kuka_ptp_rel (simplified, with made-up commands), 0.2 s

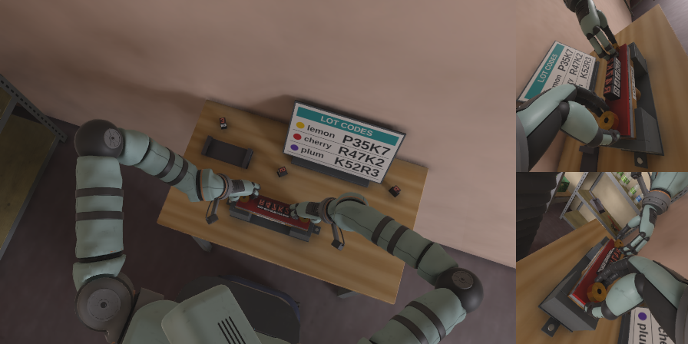R joints 68 54 -88 107 104 -40 -21, 388 -84 959, 1 -1 -100, 4 100 -1, 33, tips 13 16 104, 21 62 105, 6 62 105. L joints 99 47 -130 118 13 -24 107, 390 92 961, -1 0 -100, -58 81 0, 33, tips 13 -16 105, 20 -62 106, 5 -63 106. Torso joints 368. Base. Camera 101 -62 2256, 27 10 -96, 32 -95 -1

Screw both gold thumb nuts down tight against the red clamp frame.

R: PTP_REL {A1 -1.09, A2 -4.69, A3 4.38, A4 -8.59, A5 18.89, A6 -16.92, A7 -24.16}
R: GRIP(33.3)
L: PTP_REL {A1 -3.08, A2 -1.49, A3 4.85, A4 4.22, A5 16.05, A6 -23.33, A7 14.69}
L: GRIP(33.9)
